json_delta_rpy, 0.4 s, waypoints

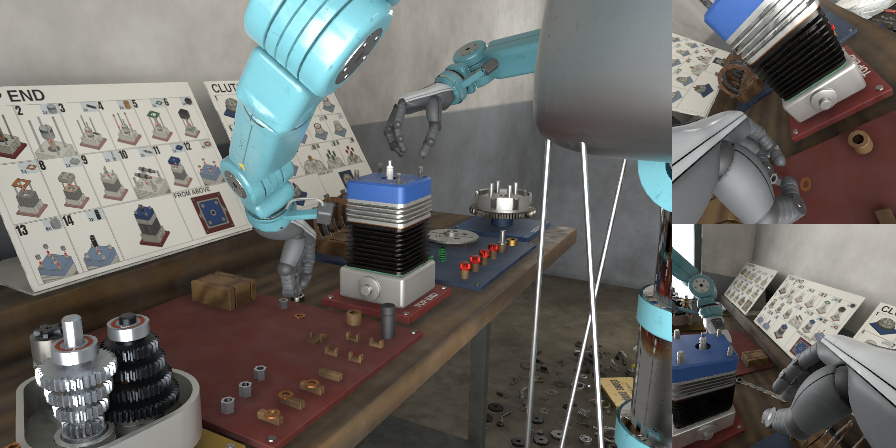R 515 -29 210, -32 39 -86, 52 84 19, 21, tips 15 29 125, 21 65 125, 4 65 125. L 419 269 34, 0 0 -100, -67 75 0, 8, tips 18 -31 106, 18 -63 108, 6 -44 75. Base. Camera -312 704 340, 80 -55 -23, -57 -82 -1

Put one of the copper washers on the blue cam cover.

{"right": {"thumb": {"thumb_x": 0.5, "thumb_y": 0.6, "thumb_z": -0.3}, "index": {"index_x": 0.0, "index_y": 0.1, "index_z": 0.0}, "middle": {"middle_x": 0.0, "middle_y": 0.2, "middle_z": 0.1}}, "left": {"position": {"x": 0.3, "y": 1.2, "z": -39.5}, "grip": 0.09, "thumb": {"thumb_x": 0.1, "thumb_y": 0.7, "thumb_z": 0.3}, "index": {"index_x": 0.0, "index_y": -0.7, "index_z": 0.0}, "middle": {"middle_x": -0.1, "middle_y": 0.0, "middle_z": 0.2}}, "base": {"forward": 0.0, "left": -0.1, "turn_left": 0.0}}
